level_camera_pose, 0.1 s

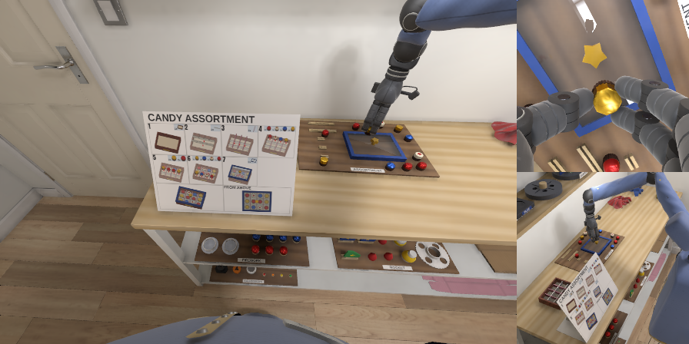R 427 454 637, -3 100 -7, -57 -8 -81, 16, tips 0 -19 176, 15 20 178, -15 19 177. Base. Camera 553, 0 74 67, 100 0 0
R607613409497600493443492419016t500500500i500500500m500500500 B500500500

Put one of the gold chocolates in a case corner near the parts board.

R592614411498600492467491406002t500508497i500494498m500496499
